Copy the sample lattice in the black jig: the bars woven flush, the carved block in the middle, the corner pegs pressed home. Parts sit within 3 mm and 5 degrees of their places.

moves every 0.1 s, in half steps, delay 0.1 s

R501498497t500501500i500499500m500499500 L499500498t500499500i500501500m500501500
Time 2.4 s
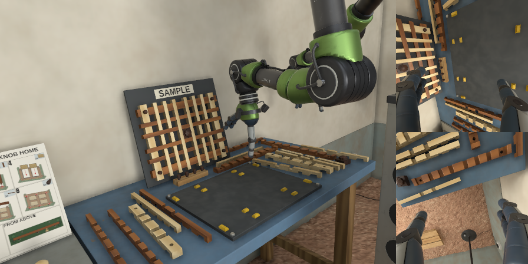C515 R637576606500600500458500591126t500425646i512574647m488574647e647491542 L532576490480588543537548420126t500575645i512426647m488426647e573522401

R500498496500494500500t500509500i500491500m500491500 L494500496498504501500t500491500i500509500m500509500
R500498496500486500500t500512500i500488500m500488500 L487500494496512501500t500488500i500512500m500512500
R499498496500474500500t500511500i500489500m500489500 L473498491493524503500t500489500i500511500m500511500
R501498497500464500500t500510499i500490499m500490499 L461498487491534506500t500489500i500511500m500511500
R499498498500454500500t500511500i500489500m500489500 L451498485488542507500t500489500i500511500m500511500
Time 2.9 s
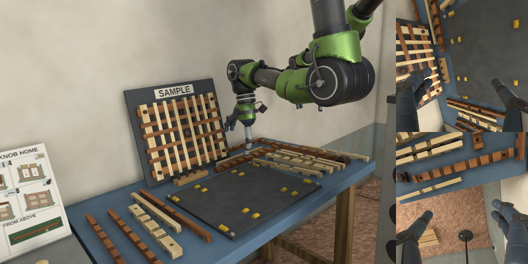C515 R637576606500600500450500587107t500437646i512561647m488561647e647491542 L529576489482589543530546417107t500563646i512438647m488438647e573522402

R501496497500450500500t500511500i500489500m500489500 L445498485486546508500t500489500i500511500m500511500
R506498489502448499500t500512500i500488500m500488500 L445498485485546506500t500489500i500511500m500511500
R517498478502448499500t500511500i500489500m500489500 L442498484485548506500t500489500i500511500m500511500
R532498462502446499500t500511500i500489500m500489500 L444500483486548508500t500489500i500511500m500511500
R550498446500446500500t500511500i500488500m500488500 L444498483484548508500t500489500i500512500m500511500
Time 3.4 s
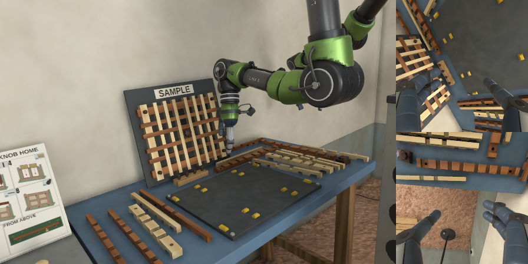C515 R638576604500600500424500565074t500454646i512545647m488545647e646498536 L519576487492592539501539408075t500547646i512455647m488455647e572524409

R562498433500446500500t500512500i500488500m500488500 L444498483484548508500t500489500i500512500m500512500
R568498428500448500500t500512500i500488500m500488500 L444498483484548508500t500488500i500512500m500512500
R570498425499448498500t500502500i500498500m500498500 L444498483486548508500t500499500i500501500m500501500
R570498425501448497500t500508498i500494499m500494499 L443500486486548508500t500494499i500505499m500505499
R570498425501448497500t500502499i500498499m500498499 L443500486486548508500t500495500i500505500m500505500
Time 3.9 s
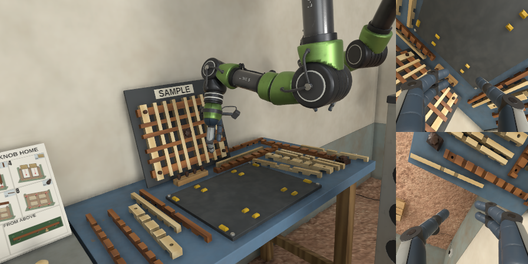C515 R650576592499600500406499534047t500467646i512532647m488532647e652514516 L508576484499595532468530410049t500534646i512467647m488467647e569525415

R570498425500446500500t500509498i500493499m500493499 L443500486484548508500t500493499i500505499m500505499
R568498426500446500500t500502500i500497500m500497500 L445498485484548508500t500489497i500509498m500509498
R570500425499446498500t500505500i500496500m500496500 L445498485484548508500t500497500i500502500m500502500
R568500426501448497500t500499501i500500501m500500501 L445498485486548508500t500494498i500505499m500505499
R567500429501448497500 L444498483486548508500t500504501i500498501m500498501
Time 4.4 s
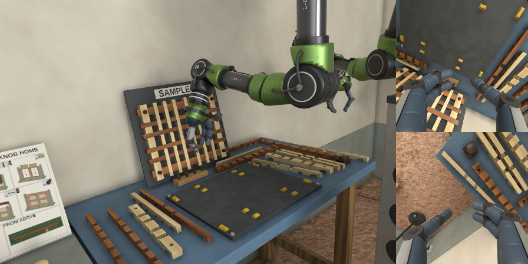C515 R663576578499600500400499498035t500474645i512526646m488526646e659523494 L497576482503598521439519423032t500524644i512475646m488475646e566525420

R561498435502454499500 L444498483486548508500t500504501
R550498446500462500500 L445498485486548508500
R535498463500474500500 L445498485484550508500
R519500477 L445500487486550508500
L445500487487548510500
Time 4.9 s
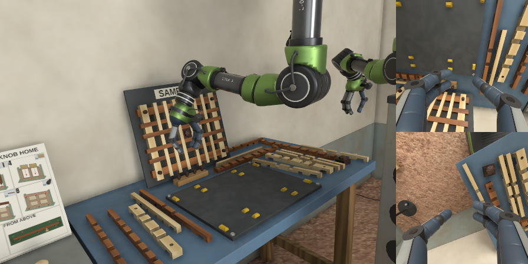C515 R673576567499600500404500472037t500473645i512527647m488527647e662525476 L487576479504599512418510443037t500528645i512474646m488473646e562526424

L447498486487546510500
L452498487488542507500
L461498487490534506500
L473498491493524505500
hold
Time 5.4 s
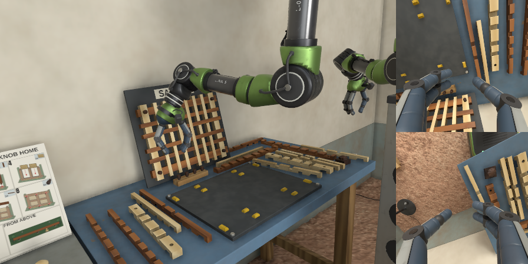C515 R674576566500600500405500470037t500473645i512527647m488527647e662526475 L476576477501600501404501472037t500528645i512474646m488473646e559526426

R502498499
hold
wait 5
R501498497 L503498497
hold
hold
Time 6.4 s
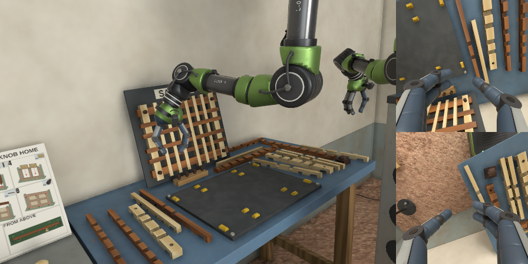C515 R674576566500600500405500470037t500473645i512527647m488527647e662526475 L475576476500600500403500476037t500528645i512474646m488473646e559526427

hold
R501500497
B502500505
B508500518
L499500498 B516500535
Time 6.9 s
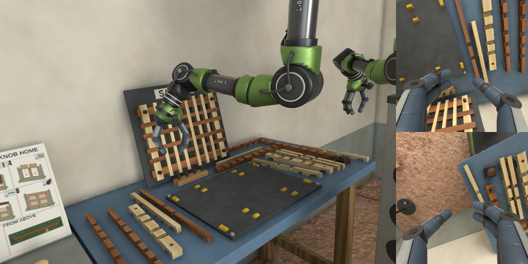C515 R672576567500600500405500469037t500473645i512527647m488527647e662526475 L474575475500600500403500475037t500528645i512474646m488473646e559526426

B522500550
B527500561
B529501566
B529501565
B525501558
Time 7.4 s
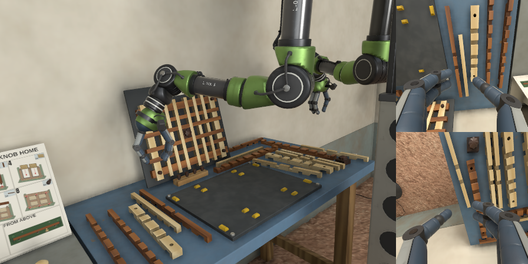C515 R641576585500600500412500452037t500473645i512527647m488527647e647526492 L463576458500600500409500458037t500528645i512474646m488473646e555526425

B520500547
B513500531
B506500514
hold
hold
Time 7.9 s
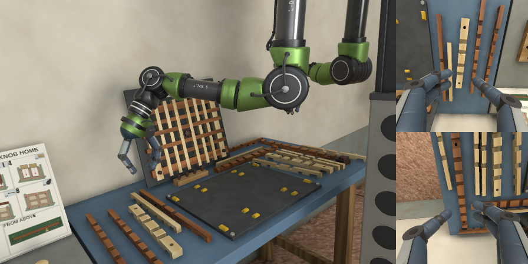C515 R614576594500600500420500440037t500473645i512527647m488527647e633526503 L456576443500600500417500445037t500528645i512474646m488473646e553526424

hold
hold
R498500501
hold
hold
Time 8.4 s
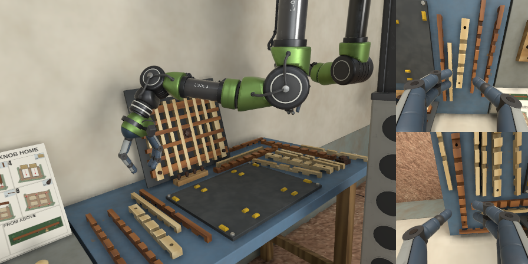C515 R614576594500600500420500440037t500473645i512527647m488527647e633526504 L456576443500600500417500445037t500528645i512474646m488473646e552526424

hold
R504518499
R504542499
R502574499
R502598499
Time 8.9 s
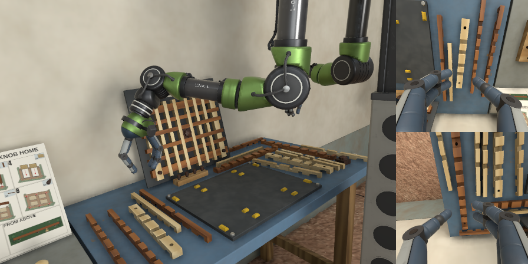C515 R614580594500600500420500440037t500473645i512527647m488527647e633526503 L456576443500600500417500445037t500528645i512474646m488473646e553526424

R504614499
R506624498
R506624498
R506620498
R504600499
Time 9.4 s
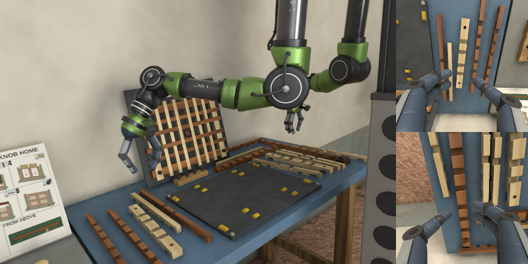C515 R615600594500600500420500440037t500473645i512527647m488527647e633525506 L456576443500600500417500445037t500528645i512474646m488473646e553526424

R504580499
R502548499
hold
R501508497
hold
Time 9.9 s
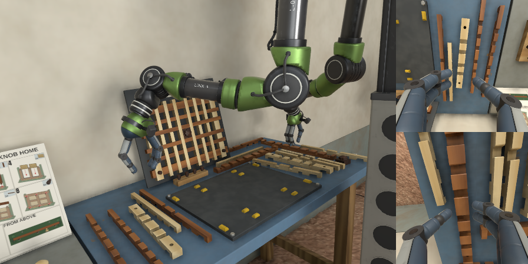C515 R615615594500600500420500440037t500473645i512527647m488527647e631525510 L456576443500600500417500445037t500528645i512474646m488473646e553526424

hold
hold
R502514499500498500500
R500528500t500504501i500495500m500495500
R500538500i500494500m500494500
R500538500t500505500
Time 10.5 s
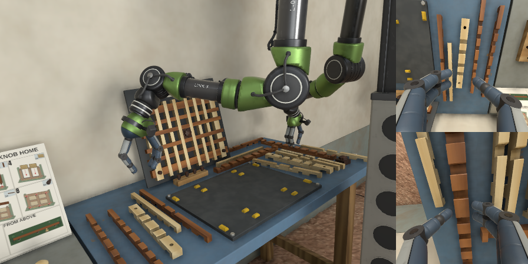C515 R615618594500600500421500439034t500474646i512525647m488525647e631525511 L456576443500600500417500445037t500528645i512474646m488473646e553526424

R502528499t500506500i500494500m500494500
R502516499t500506500i500494500m500494500
Rt500504499i500496499m500496499
Rt500510496i500492497m500492497
Rt500516493i500487495m500487495
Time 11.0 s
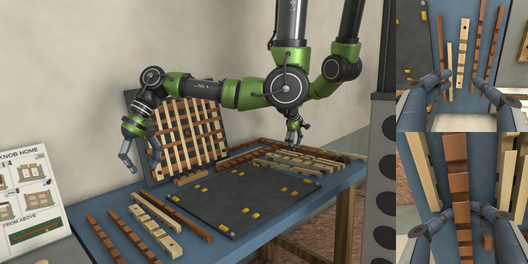C515 R615622594500600500421500439026t500478646i512521647m488521647e629524513 L456576443500600500417500445037t500528645i512474646m488473646e553525424

Rt500517493
R502496499i500486495m500486495 L500502500
R501476497 L502520499
R500450494501498497500 L502542499
R489428472502490499500 L502574499
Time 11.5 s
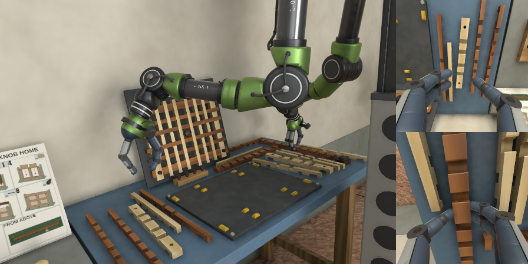C515 R615621594500600500421500439024t500479645i512521647m488521647e630525513 L456577443500600500417500445037t500528645i512474646m488473646e552526424

R476418443500480500500 L501600497
R460434408500470500500 L501616497
R448458383500460500500 L501620497
R440480369500456500500 L501606497
R438492363498452501500 L502584499
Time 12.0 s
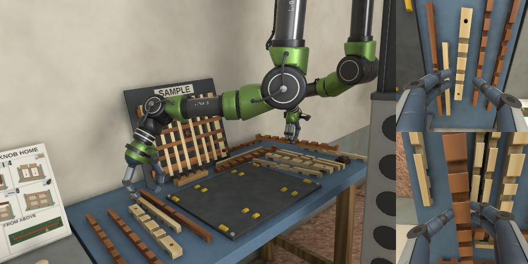C515 R608609580501600501432501427024t500479645i512521647m488521647e636526498 L456597443500600500417500445037t500528645i512474646m488473646e551525424

R437496361498452501500 L502552499
R437500361498452501500
R438500359499452503500
R438500359499452503500
R436500360499452503500
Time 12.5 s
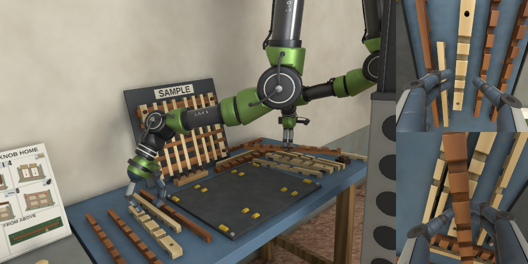C515 R595608553501600501459501409024t500479645i512521647m488521647e650523487 L456606443500600500417500445037t500528645i512474646m488473646e549525425

R436500360498452501500
R436502360496450501500
R436502360496450501500
R436502360496452501500
R436500360498452501500
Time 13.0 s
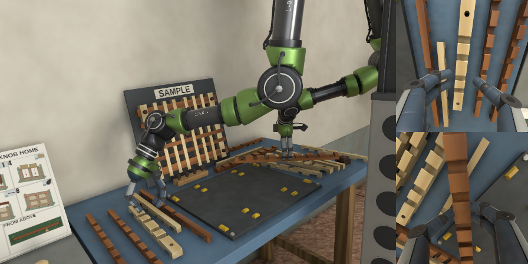C515 R582608526501600501491501400024t500479645i512521647m488521647e660522495 L456606443500600500417500445037t500528645i512474646m488473646e549525425

R436500358498452501500
R436500358498452501500
R436500358496452501500
R436500358496450501500
R435500356497450499500
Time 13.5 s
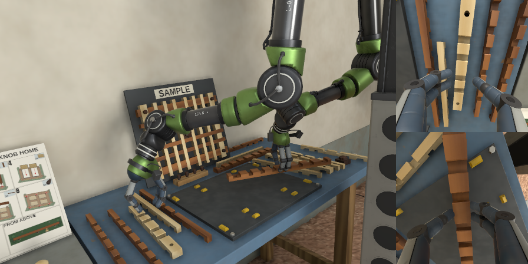C515 R570609502500600501520501402024t500479645i512521647m488521647e652524505 L456606443500600500417500445037t500528645i512474646m488473646e549525425

R436500358497452499500
R436504360497452499500
R441512366498456501500
R453524390498464501500
R467534421498474501500
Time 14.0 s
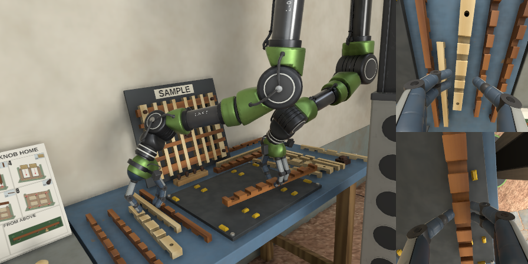C515 R556610473500600501553501415024t500479645i512521647m488521647e636526501 L456606443500600500417500445037t500528645i512474646m488473646e549525425

R482528455498484501500
hold
R499506492
hold
R502500499
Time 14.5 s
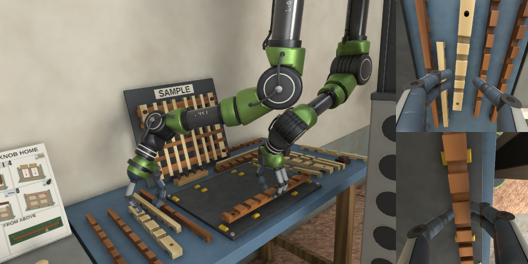C515 R552614465500600501560500420024t500479645i512521647m488521647e629525496 L456606443500600500417500445037t500528645i512474646m488473646e549525425

hold
hold
R500506500497500499500
R498514501495500498500
R499520503
R499520503
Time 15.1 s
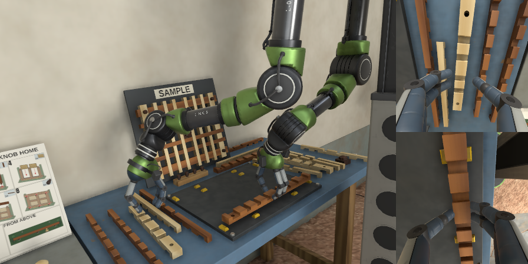C515 R552616465501600499560498420024t500479645i512521647m488521647e628525496 L456606443500600500417500445037t500528645i512474646m488473646e549525425

R500520500
R502518499
hold
hold
hold
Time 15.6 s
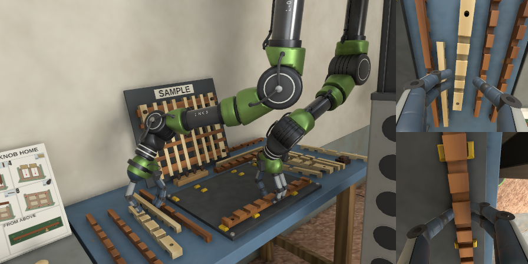C515 R552619465501600498560498420024t500479645i512521647m488520647e627525495 L456606443500600500417500445037t500528645i512474646m488473646e549525425

hold
R502508499
R502510499t500515495
R502508499
hold
hold
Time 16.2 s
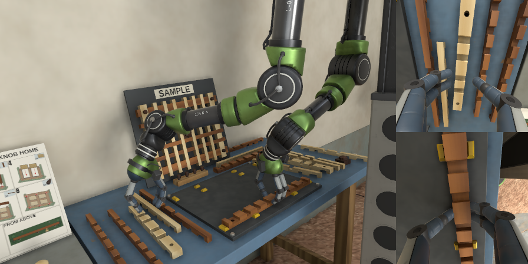C515 R552620465501600498560498420024t500479645i512521646m488520646e626525495 L456606443500600500417500445037t500528645i512474646m488473646e549525425

hold
Rt500511497i500489497m500489497
Rt500504499i500496499m500496499
Rt500499500i500501500m500501500
Rt500498500i500502500m500502500
Rt500497500i500503500m500503500
Rt500497500i500503500m500503500
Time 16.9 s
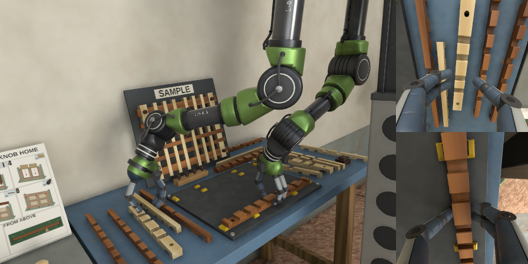C515 R552621465501600498560498420029t500477645i512522647m488522647e626525494 L456606443500600500417500445037t500528645i512474646m488473646e549525425

Rt500497500
hold
Rt500498500
R502496499t500499500
R502490499
R503470501t500501500i500501500m500501500
R504450509t500499500i500502500m500502500
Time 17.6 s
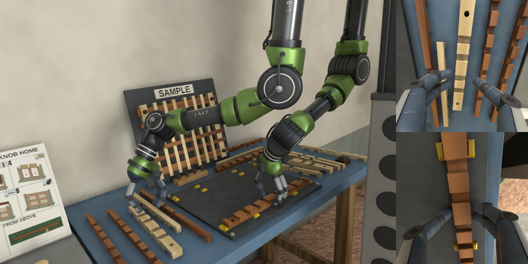C515 R552620465501600498560498420034t500473645i512525647m488525647e626525494 L456606443500600500417500445037t500528645i512474646m488473646e549525425

R503438542
R503438578
R503454613
R503472634
R503486645503500501500
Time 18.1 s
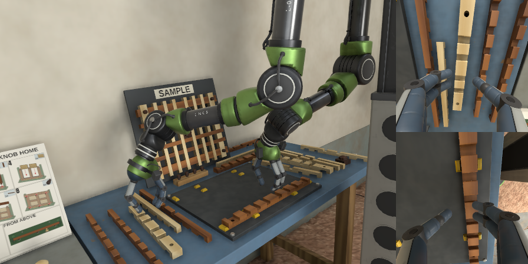C515 R552610475501600498560497420037t500473645i512527647m488527647e634526500 L456606443500600500417500445037t500528645i512474646m488473646e549525425

R503494649
R503498651
R506500652
R503500651
R503500651
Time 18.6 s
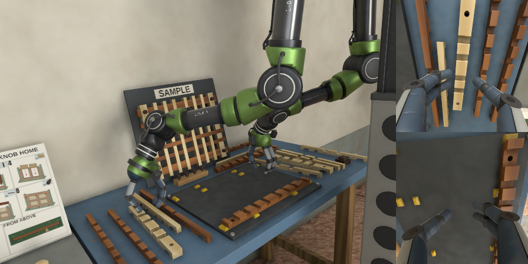C515 R552609504501600498560497420037t500472645i512527647m488527647e643525501 L456606443500600500417500445037t500528645i512474646m488473646e549525425

R502500652503502503500
R502498654
R502498654
R504498653
R504500653504500500500
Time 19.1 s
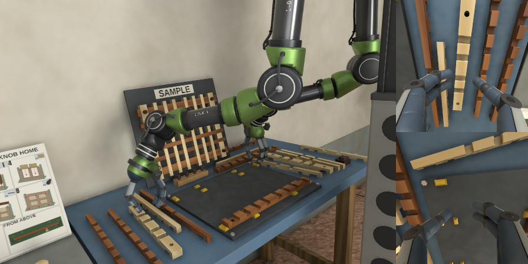C515 R553609533501600498560498420037t500472645i512527647m488527647e642525498 L456606443500600500417500445037t500528645i512474646m488473646e549525425

R502502654
R501508650
R502516641
R503530613503500501500
R503538578
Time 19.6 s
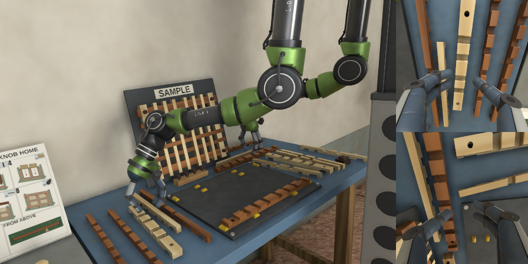C515 R553610563501600499560499420037t500472645i512527647m488527647e631525503 L456606443500600500417500445037t500528645i512474646m488473646e549525425

R504532543
hold
R502506506
hold
hold
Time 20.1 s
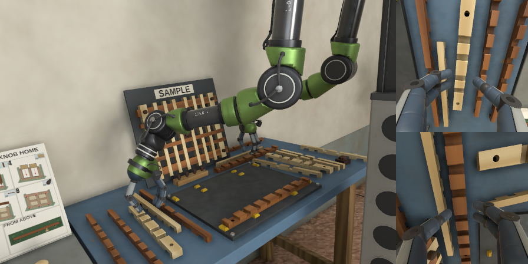C515 R554615573500600500560500420037t500472645i512527647m488527647e625525508 L456606443500600500417500445037t500528645i512474646m488473646e549525425

hold
R500514500
R498528501502502499500t500503501i500496500m500495500
R500540500t500504501i500495500
R500540500t500504500i500495500m500495500
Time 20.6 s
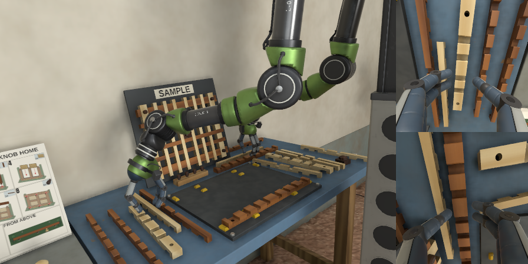C515 R553617573500600500560500420036t500473645i512527647m488526647e624525509 L456606443500600500417500445037t500528645i512474646m488473646e549525425

R502530499t500506500i500495500m500495500
R502516499t500501500i500495500m500495500
Ri500495500m500495500
Rt500504499i500497499m500497499
Rt500511496i500494497m500493497
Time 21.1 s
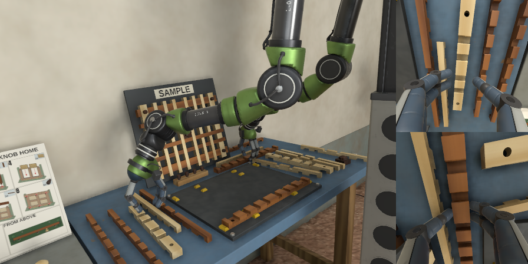C515 R553622573501600501559500419027t500476646i512520647m488520647e622524511 L456606443500600500417500445037t500528645i512474646m488473646e549525425

Rt500518493i500490496m500490496
Rt500518493i500489496m500488496
Ri500488496
R502486499
R502462499
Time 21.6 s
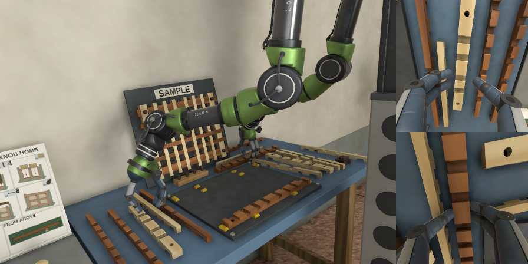C515 R553622573501600501559500419024t500479645i512520646m488520646e622524511 L456606443500600500417500445037t500528645i512474646m488473646e549525425

R493438488m500487496
R477420464
R460426432
R441446405
R430472386
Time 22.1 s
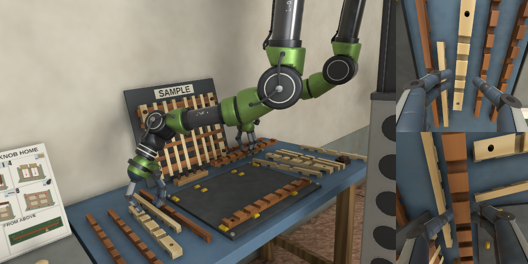C515 R549611567500600501559500419024t500479645i512520646m488520647e626525507 L456606443500600500417500445037t500528645i512474646m488473646e549525425

R422486378498498501500
R421494374
R420498372
R420498372
R422498372
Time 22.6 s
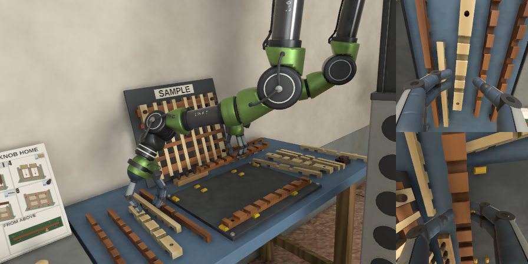C515 R535609546501600501560500420024t500479645i512520646m488520647e622525504 L456606443500600500417500445037t500528645i512474646m488473646e549525425

R421500374
R423506375
R434516391
R449528415
R468530446
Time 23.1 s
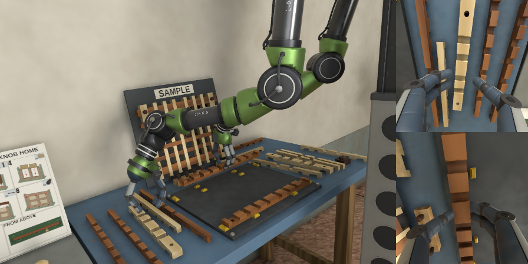C515 R518610520501600500560500420024t500479645i512520646m488520647e610522502 L456606443500600500417500445037t500528645i512474646m488473646e549525425

R485520472
Rt500515495m500487495
R500502496
hold
hold
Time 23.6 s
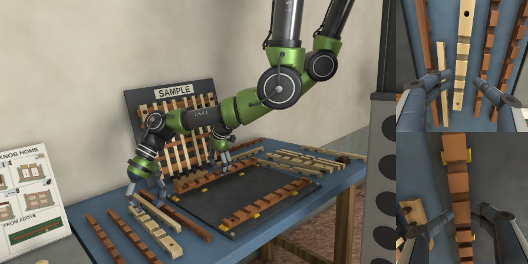C515 R515614515500600500560500420024t500479645i512520646m488520646e603520500 L456606443500600500417500445037t500528645i512474646m488473646e549525425

hold
R500508500499498498500 L503524501
R499516503499498496500 L503550503
R501522502 L505570502497502499500
R501522502 L505574502t500496500i500504500m500504500
R502520499 L503568503t500495500
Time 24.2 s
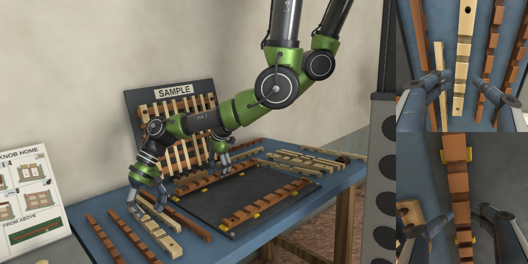C515 R514616515502600499561499420024t500479645i512520646m488520646e600519500 L456612443500600500416500445037t500528645i512474646m488473646e547525426

R502518499 L505556502t500495500i500505500m500504500
R502512499 L503536501t500495500i500504500m500504500
Lt500495500i500504500m500504500
Lt500501500i500499500m500504500
Lt500497499i500502499m500502499
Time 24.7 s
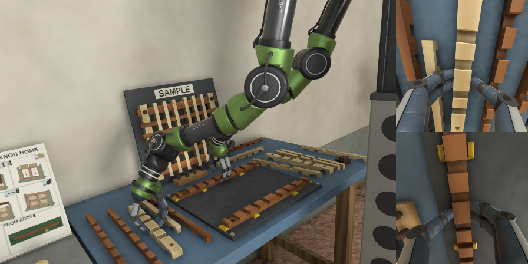C515 R514620515502600499561498421024t500479645i512520646m488520646e597518500 L456623443501600499416500446027t500522646i512478647m488478646e542524428

Lt500491497i500507498m500506498
Lt500484494i500512497m500510497
Rt500511497i500490497m500490497 Lt500483494i500512497m500511497
Rt500504499i500497499m500497499 Lm500512496
Rt500499500i500501500m500501500 Li500512496
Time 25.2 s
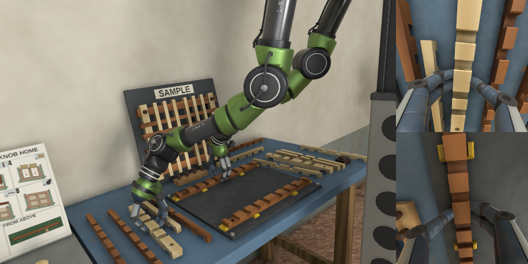C515 R514620515502600499561498421025t500478645i512520646m488520646e597518500 L456623443501600499416500446025t500521645i512479646m488479646e542524428

Rt500498500i500502500m500502500
Rt500497500i500503500m500503500 Li500513496
hold
Rt500498500i500502500m500502500
Ri500502500m500502500
Ri500502500m500502500 L502494499
R503496501t500499500 L502474499
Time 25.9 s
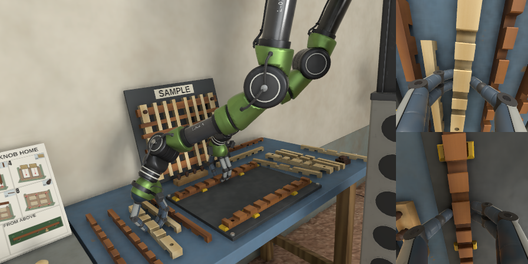C515 R514620515502600499561498421033t500474645i512525646m488524646e597518500 L456623443501600499416500446024t500521645i512479646m488479646e542524428

R504490500 L507450502
R507468502 L529426512501498502500
R514448503500506500500t500498500i500501500m500502500 L556418528
R540438514500518500500 L588432545500496500500
R570444524500532500500i500501500m500501500 L614456556500494500500
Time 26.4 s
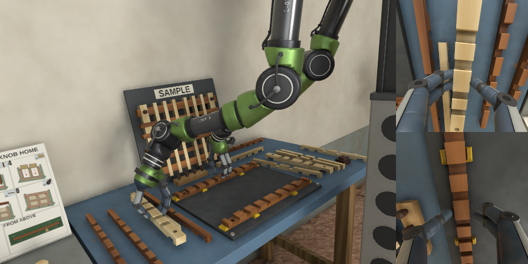C515 R514616515502600499560498420036t500473645i512526646m488526646e600519500 L459614445500600500416500445024t500521645i512479646m488479646e549525426

R593460534500544500500 L628478564502494499500
R603478539500550500500 L635492565502494499500
R607490542500554500500 L633500566502494499500
R609496543502554499500 L628508564502494499500
R609498541502554499500 L607518553502494499500
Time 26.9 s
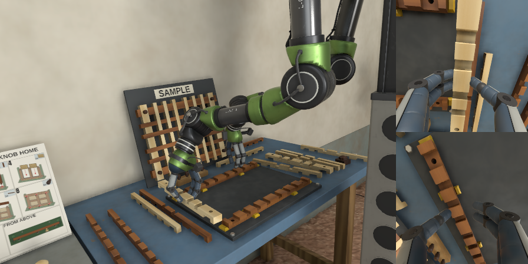C515 R530609521501600499537498407038t500472645i512527646m488527646e618524501 L483609456499600500419499442024t500521645i512479646m488479646e563525417

R609498541502554499500 L579526538
R609498541502554499500 L547524522
R609500543502554499500
R611500542502554499500 L510506505
R610500541502554499500
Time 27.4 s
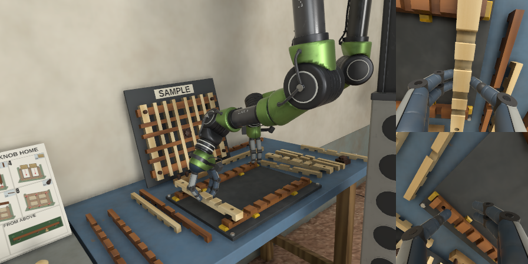C515 R554609530501600499497499400038t500472645i512527646m488527646e632526500 L498613464500600500420500440024t500521645i512479646m488479646e564525413

R610498541502554499500
R610498541502554499500
R609500541502554499500
R608500539502552499500
R608500539502552499500
